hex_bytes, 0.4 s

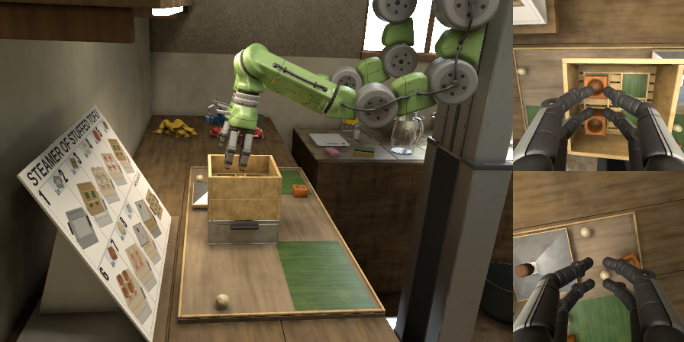R -81 444 1499, -26 96 3, 5 -2 100, 13, tips 18 -14 147, 18 14 146, -18 14 146, -18 -14 146. L -38 376 1101, -15 98 -11, -10 10 99, 13, tips 18 14 147, 18 -15 147, -18 -14 147, -18 14 147. Base. Camera 1369, 1 34 94, 100 -4 0

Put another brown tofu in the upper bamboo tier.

6DC9FE97B85276949FE5A8008008008008008008008008008008008009124746277B98737E8E5F800800800800800800800800800800800800800800800
